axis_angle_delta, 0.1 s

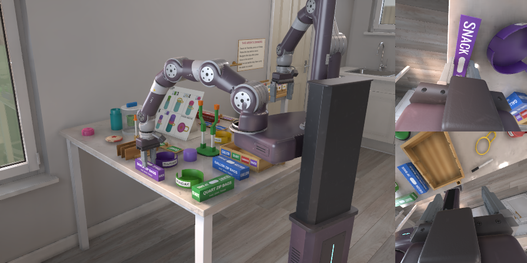R 341 -234 1192, 0 0 -100, 0 -100 0, 94. L 500 386 935, 0 -1 -100, 18 -98 1, 33. Base. Camera -828 929 1555, 81 -49 -32, -51 -86 0

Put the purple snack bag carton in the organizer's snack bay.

right position: 0.0 0.0 0.0; rotation: 0.44 -0.90 0.00 0.1
left position: 0.0 0.0 1.6; rotation: 0.70 -0.71 -0.02 0.2; gripper: 3.0
